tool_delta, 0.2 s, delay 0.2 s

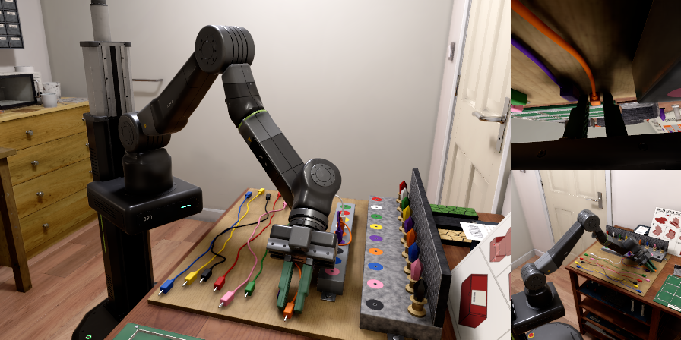R 56 383 523, -26 64 -72, 94 0 -33, 17. Camera 407, 0 30 95, 100 0 0

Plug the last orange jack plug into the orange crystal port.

R499500498500500500483
